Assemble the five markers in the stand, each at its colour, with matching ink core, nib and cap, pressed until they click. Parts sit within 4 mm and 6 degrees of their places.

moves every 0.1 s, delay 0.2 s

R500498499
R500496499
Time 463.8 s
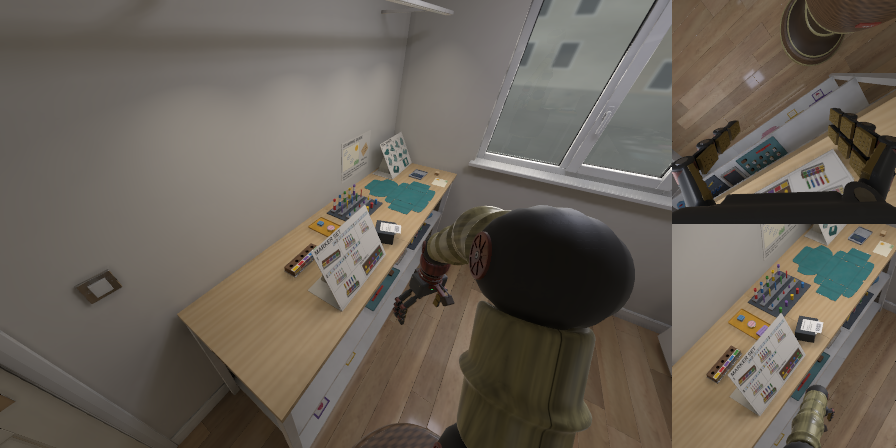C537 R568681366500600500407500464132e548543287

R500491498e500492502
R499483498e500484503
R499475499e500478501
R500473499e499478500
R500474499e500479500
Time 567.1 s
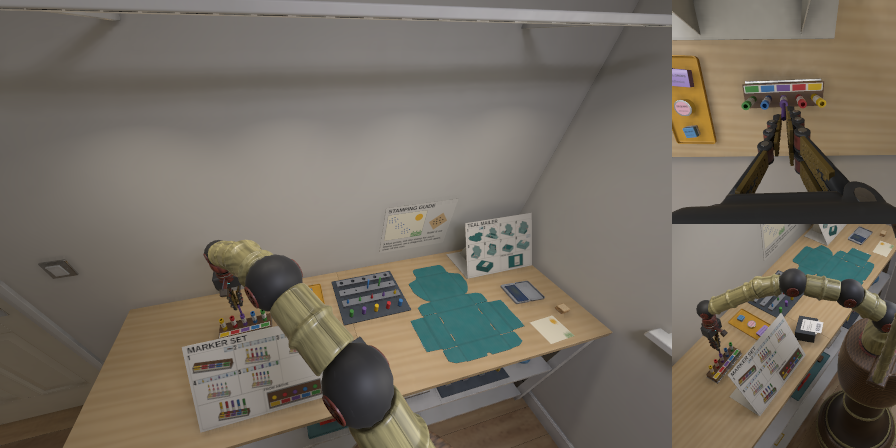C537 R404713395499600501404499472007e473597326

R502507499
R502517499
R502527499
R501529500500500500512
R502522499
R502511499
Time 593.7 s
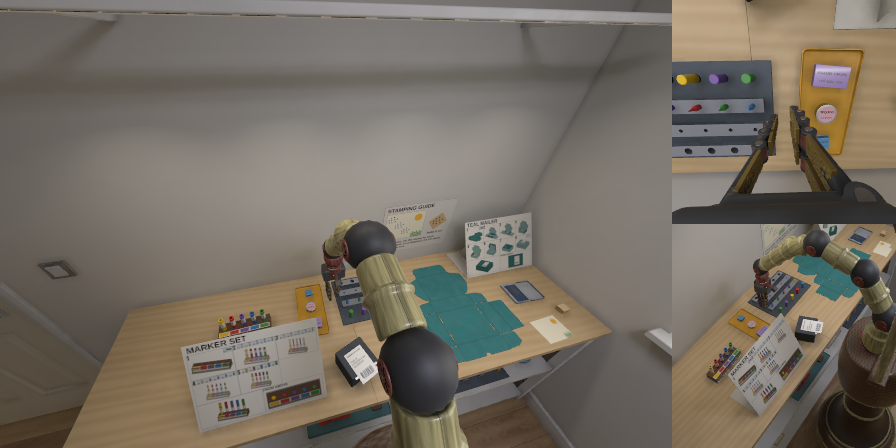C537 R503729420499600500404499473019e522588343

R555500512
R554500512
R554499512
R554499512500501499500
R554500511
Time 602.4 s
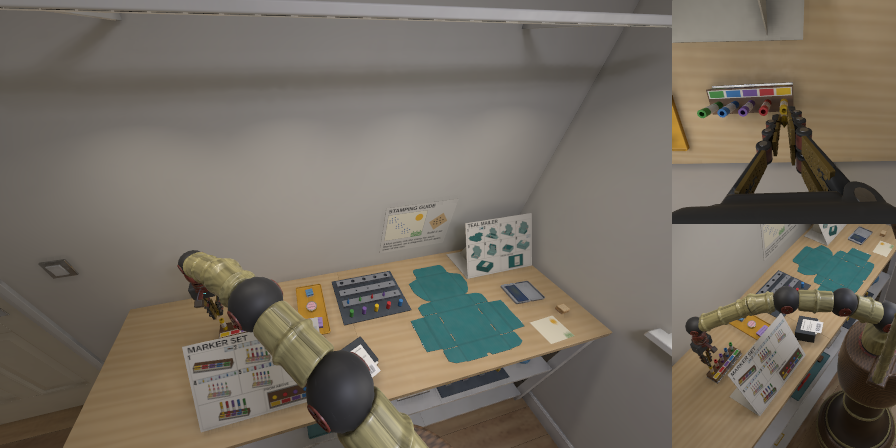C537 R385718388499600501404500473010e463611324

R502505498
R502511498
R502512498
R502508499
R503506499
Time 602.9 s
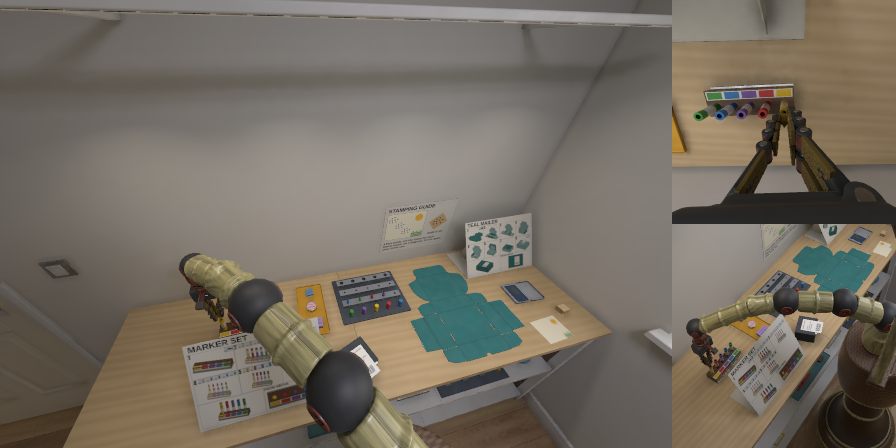C537 R385722388500600501404500473010e462614324

R503506499
R502506499
R501506499
R501502499
hold
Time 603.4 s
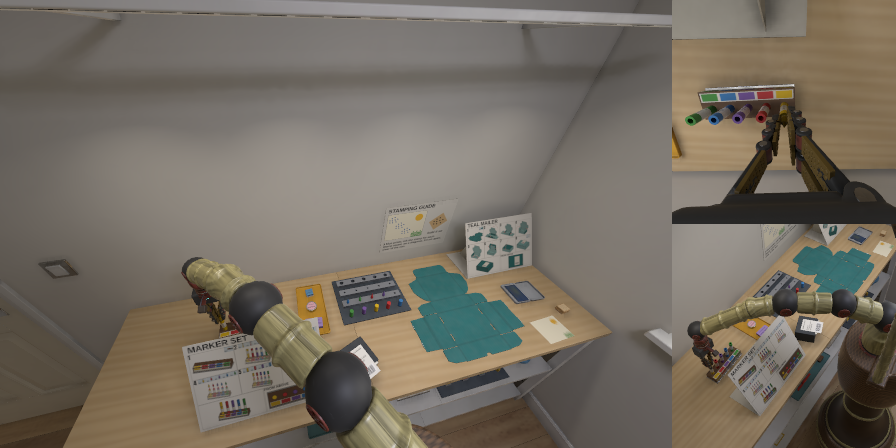C537 R385727388500600500404500473010e461616325

hold
R503502498
R503505498
R503508498
R503510498
hold
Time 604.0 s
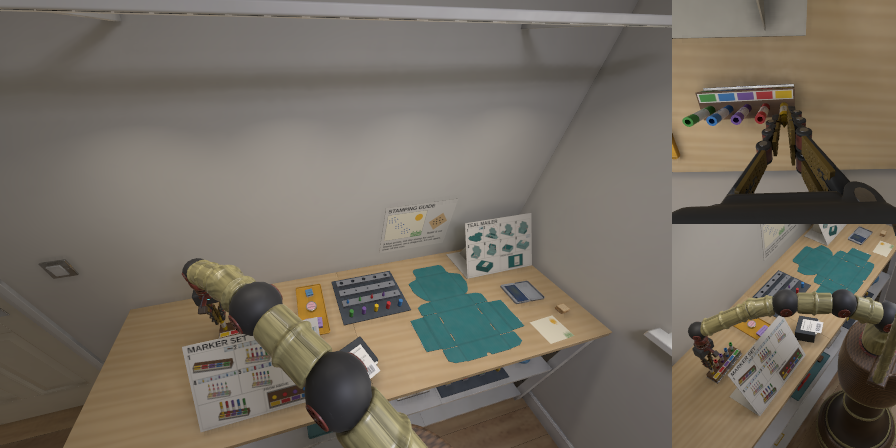C537 R384727388499600501404499473010e461617325

hold
R503505498
R503500498
R502495498
R502491498
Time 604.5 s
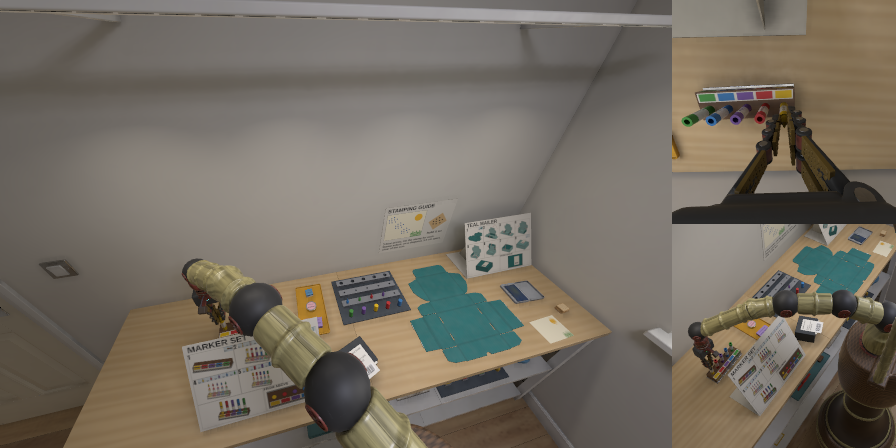C537 R384727388499600501404500473010e461617325

R502490498
hold
hold
hold
R502502499
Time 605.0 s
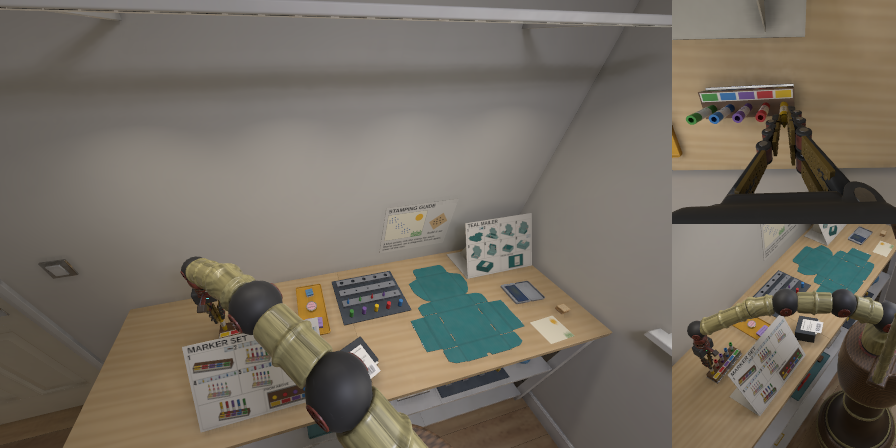C537 R385725388499600501404500473010e462615324

R502504499500500500513
R502504499
hold
hold
hold
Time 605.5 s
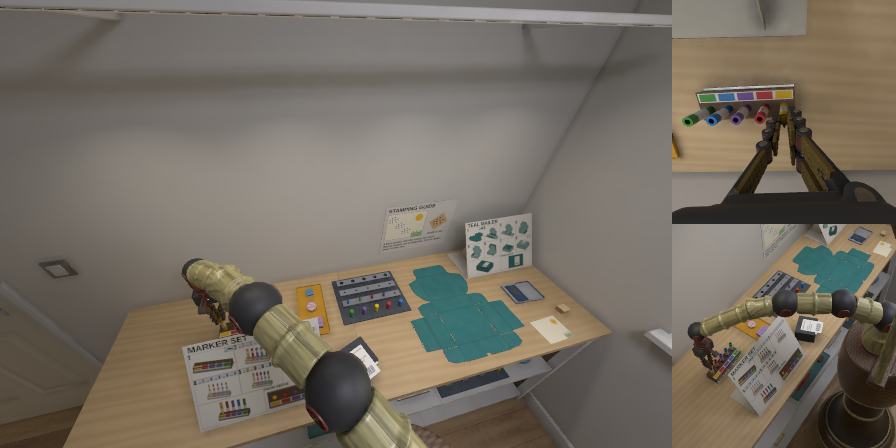C537 R385727387500600501404500473013e462616325

R502498499
hold
hold
R502498499
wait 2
R502491499
R502483499
R502472499
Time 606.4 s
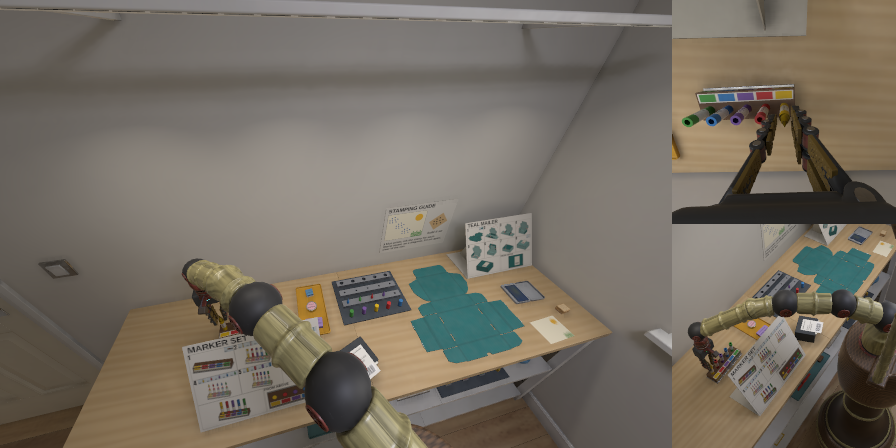C537 R385727387500600501404500473023e462616324

R504468499
R511471501
R522480504
R536491508
R547497511
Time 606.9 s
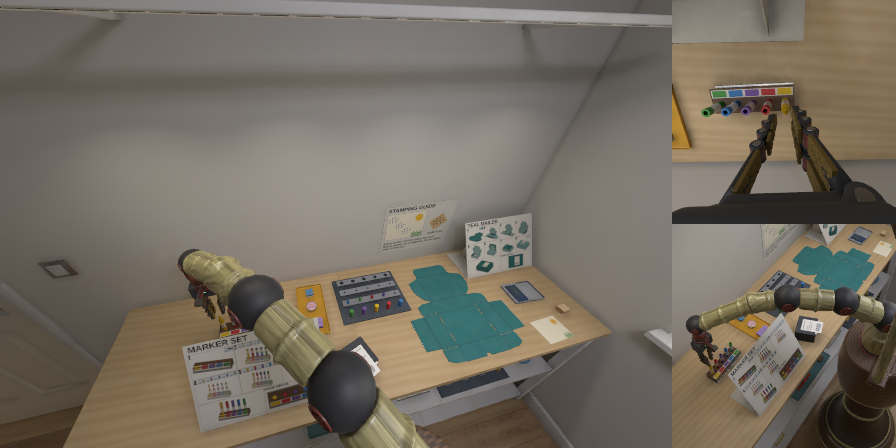C537 R388714388499600501404500473023e466605324

R553503512
R553505512
R553506512
R553506512
R553506512
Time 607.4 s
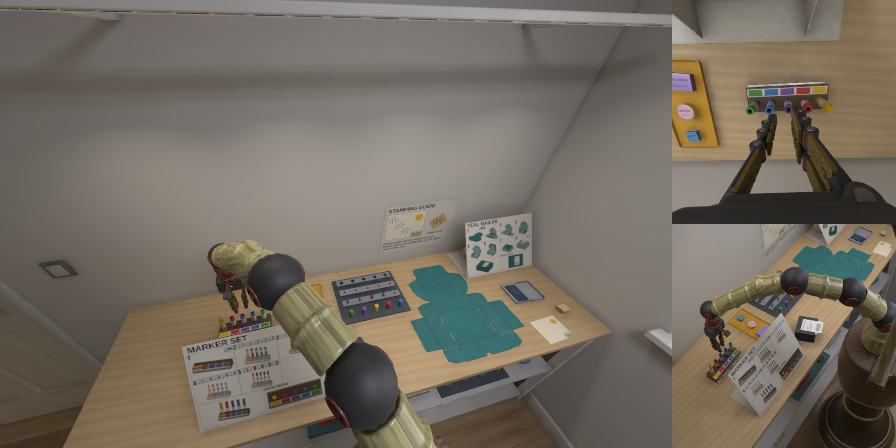C537 R412715395499600501404499473023e479593327

R553506513
R553506513
R553507512
R553507512
R553506512
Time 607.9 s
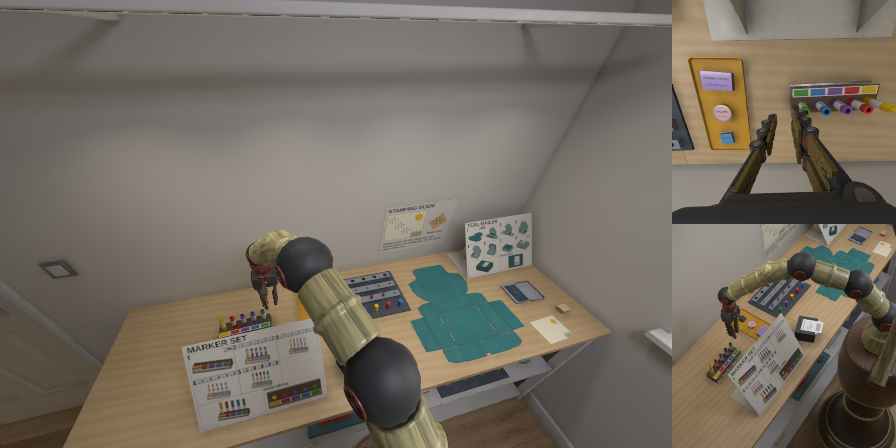C537 R440720402499600501404499473023e492588331

R553506512500501499500
R553506513
R553507513
R553507513
R553507512
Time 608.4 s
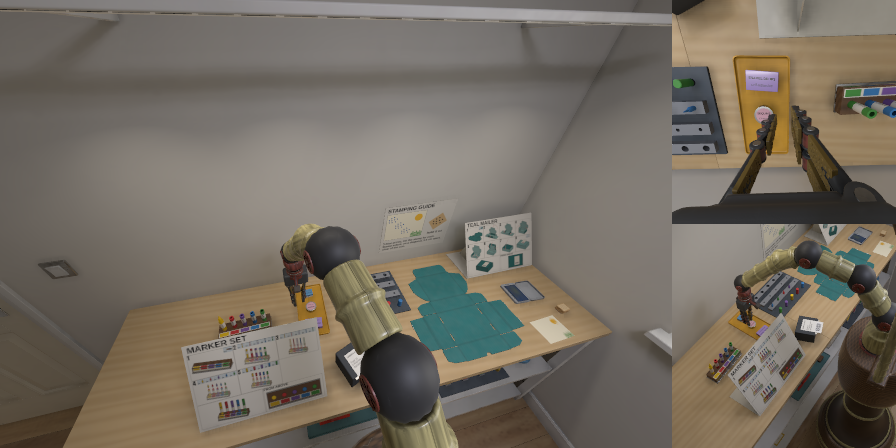C537 R470725410499600501404499474023e505586337

R553506512
R553506512500501500500
R553507512
R553507513
R553507513
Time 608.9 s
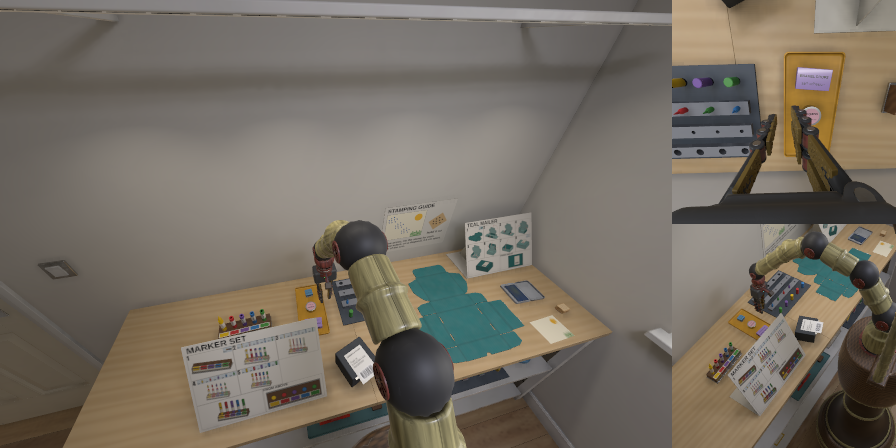C537 R497729417499600500403499474023e519587342

R553507513
R552506512
R552506512
R551506511501501499500
R545506510
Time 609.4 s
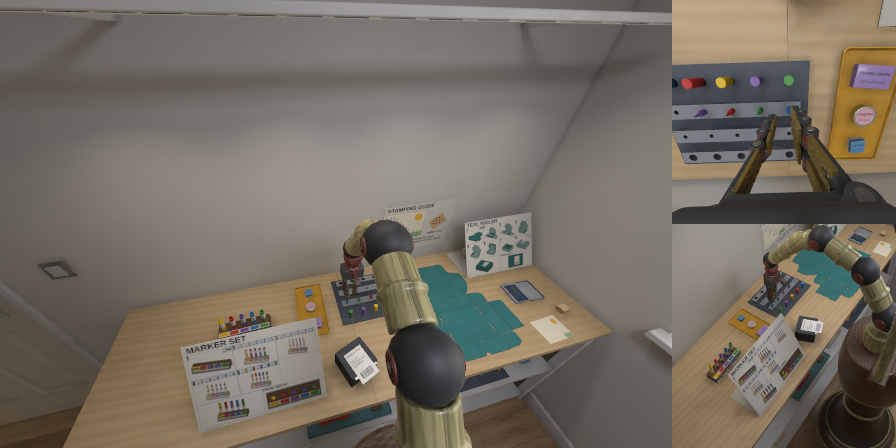C537 R525734424498600500403499474023e534592347

R537505508
R526502506
R515500503
R506499500
R501498499
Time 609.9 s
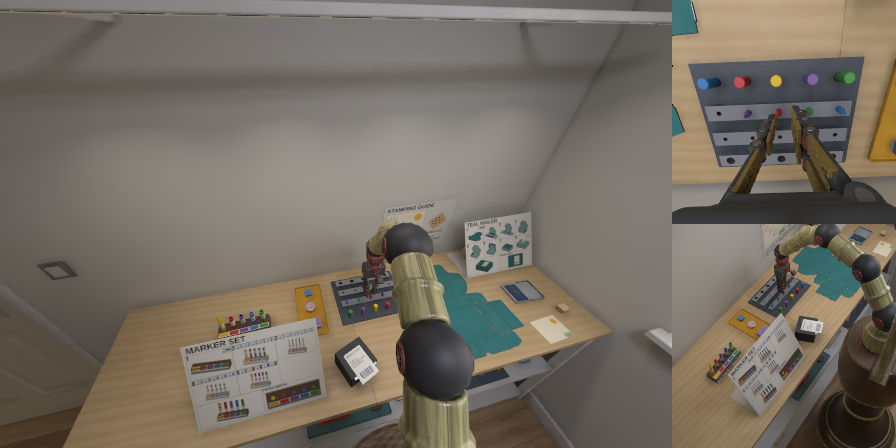C537 R542737429499600501403499475023e542596350

hold
hold
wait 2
R498498499
hold
R498498498
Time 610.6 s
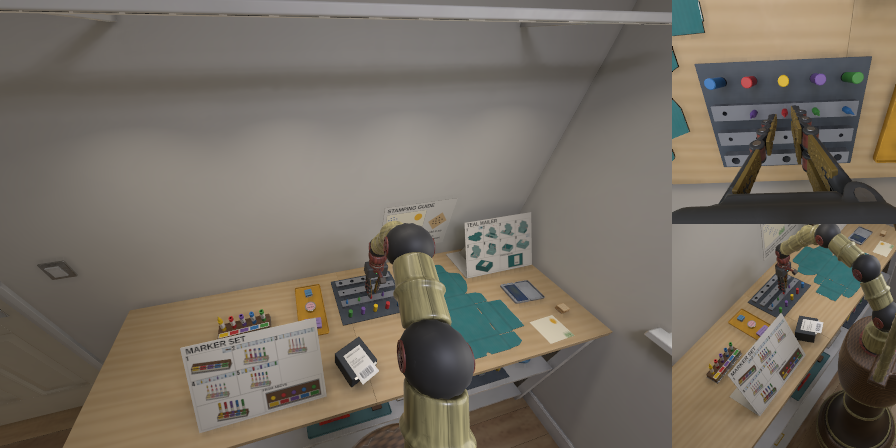C537 R543737429499600501403499475023e543596350

hold
hold
hold
R499506499
R499514500
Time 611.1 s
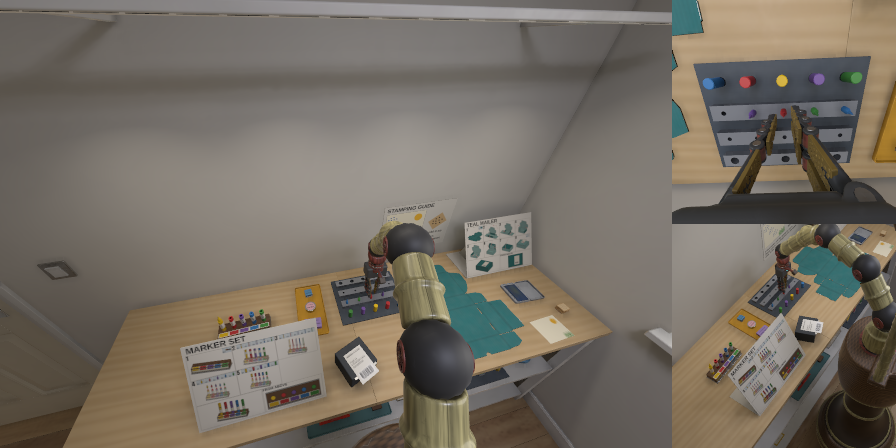C537 R543737429499600501403500475023e543596350

R499519499
R500517500500500500477
R500512498
R500505498
hold
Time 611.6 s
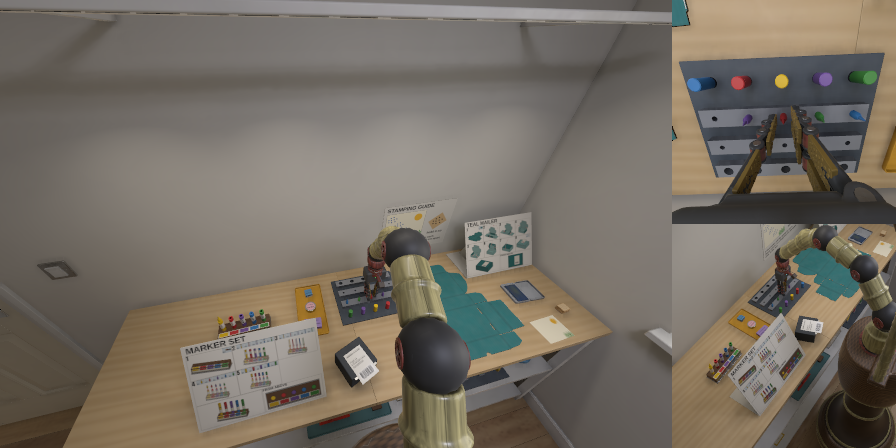C537 R543746429499600500403499475023e543602353

hold
R499498499
hold
hold
hold
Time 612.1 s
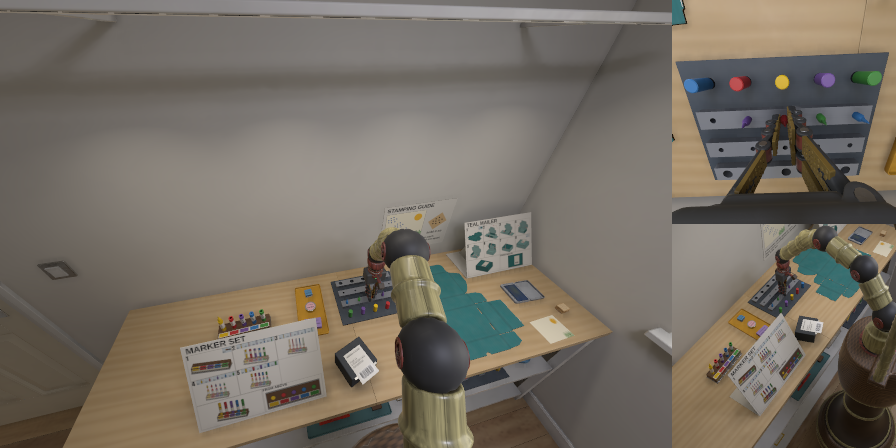C537 R543746429499600500403499475010e542602353

R499492498
R499483498
R498469498
R496458497
R487453495
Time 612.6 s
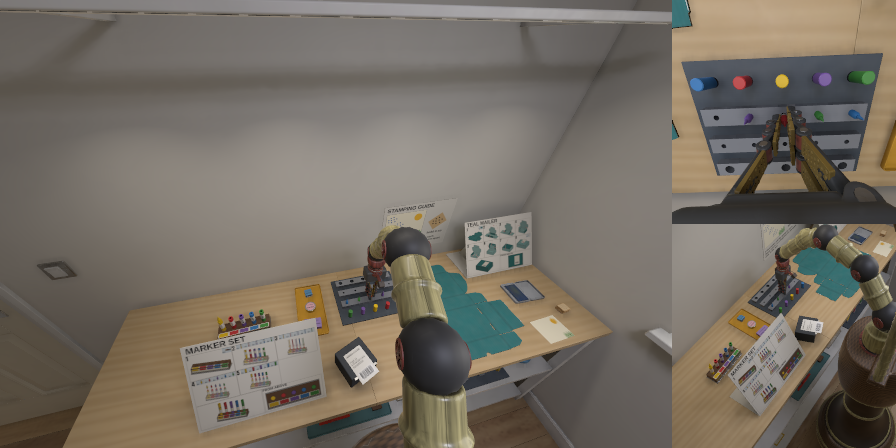C537 R542740429499600501403499475010e542598350

R476456492
R463467490
R453479488
R449490487
R448495486
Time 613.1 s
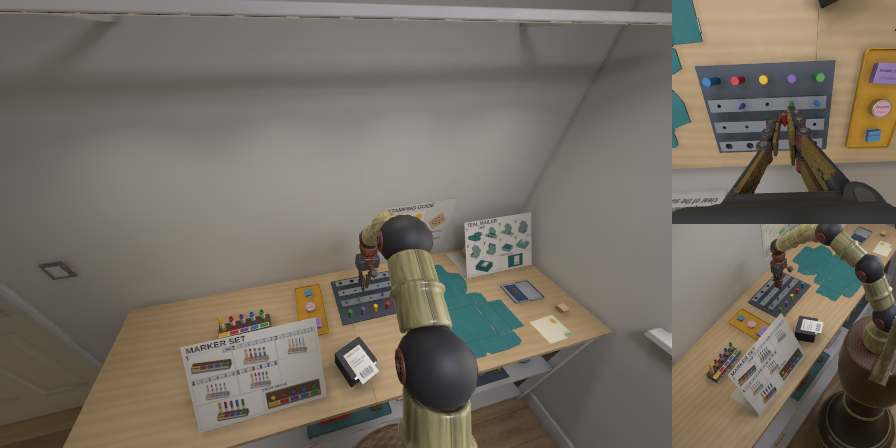C537 R527721426500600501403500475010e534585343

R448497485
R448497485500499501500
R448497485
R448497485
R449497485
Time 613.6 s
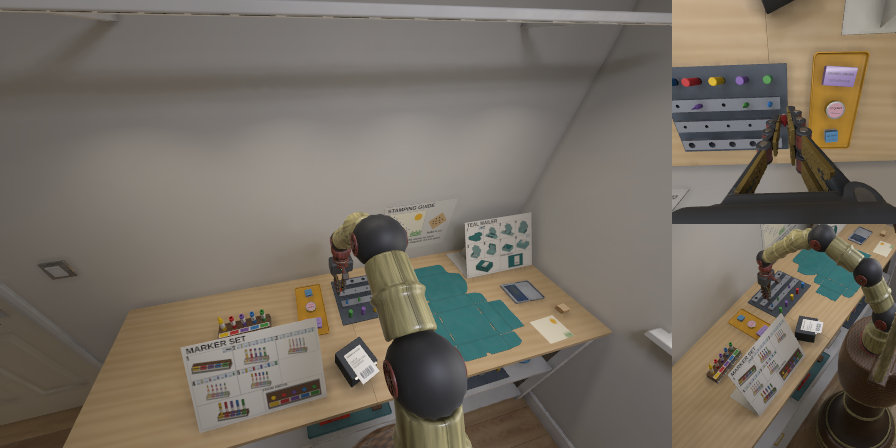C537 R500720418500600501403500474010e521582339

R449497486
R449497486
R449497486500499501500
R450497486
R450497486
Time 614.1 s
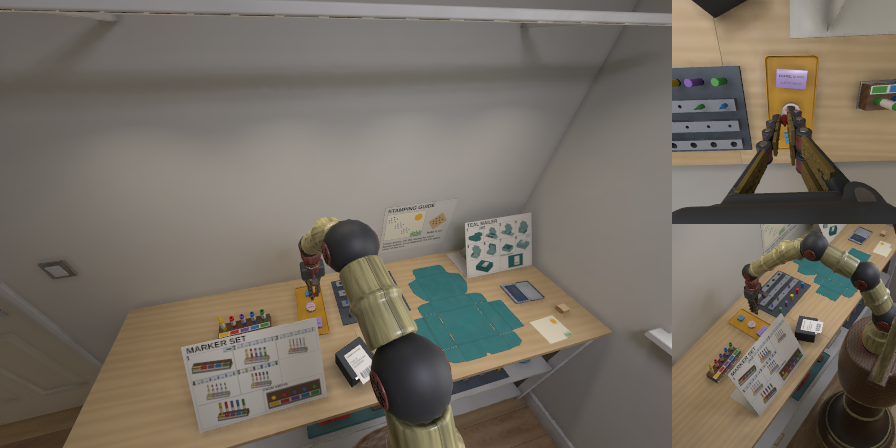C537 R470719410500600501404500474010e507583335

R450498486
R450497487
R450497486
R449497486500499501500
R450497486
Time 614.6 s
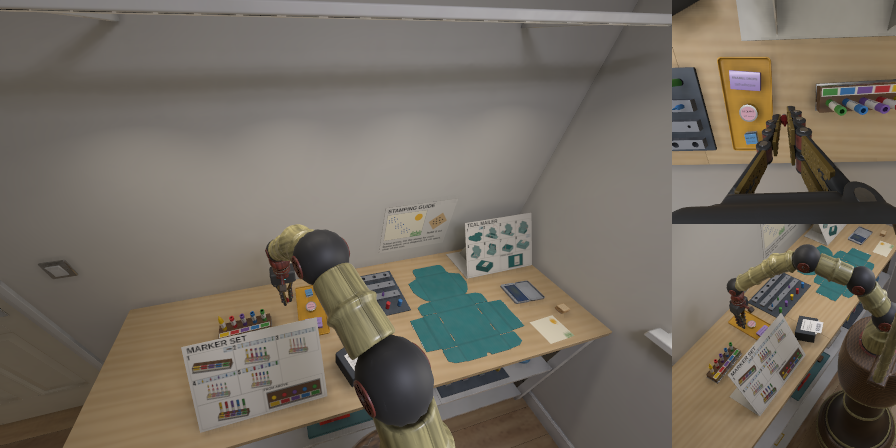C537 R445719404500600501404500474010e493587331

R450497486
R450496486
R450497486
R450497486500499501500
R452497486
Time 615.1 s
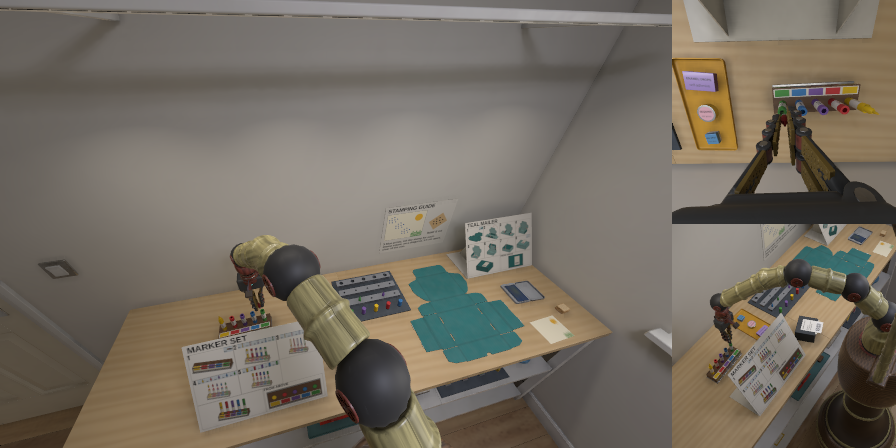C537 R417718396500600500404500473010e479595328

R457498488
R464498490
R476497492
R486497495
R495497497
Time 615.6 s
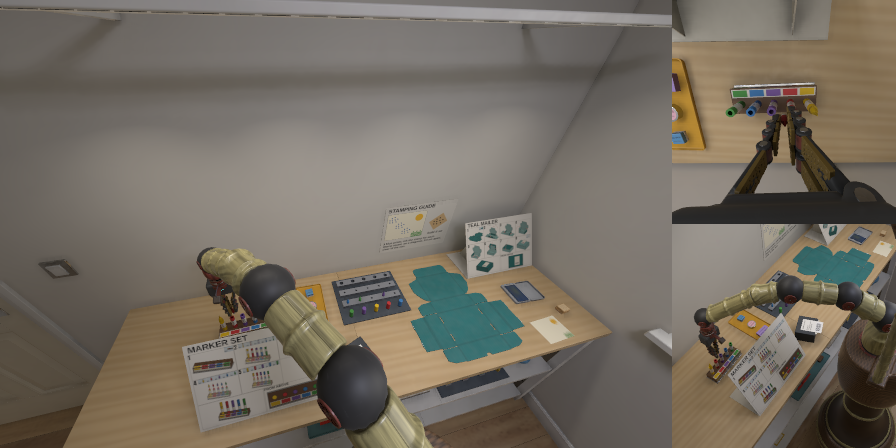C537 R396718391500600500404500472010e469604325

R500498498
hold
hold
hold
hold
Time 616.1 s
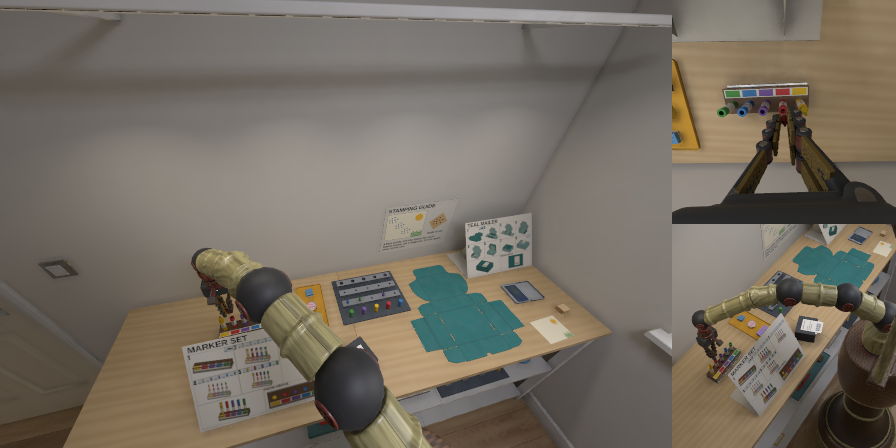C537 R394718390499600500404499472010e468605325

R503498499
R504498500
hold
hold
hold
R502505499
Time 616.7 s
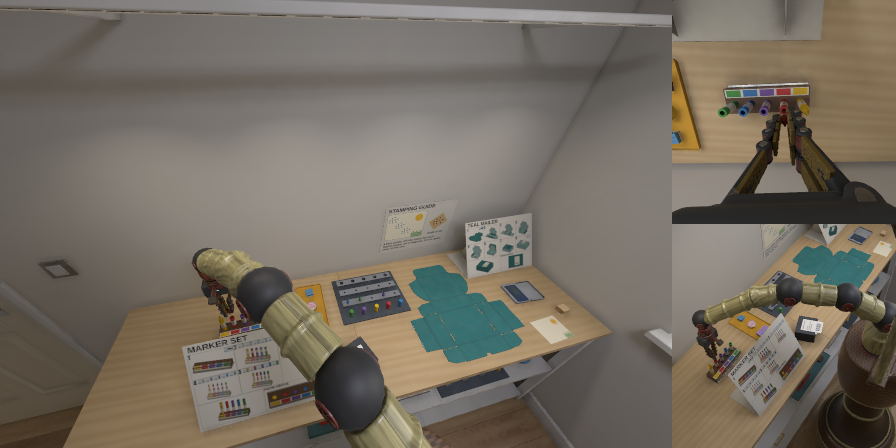C537 R395718390499600500404499472010e468605325

R502511499
R502512499
R501507499
R502505498
R502505498
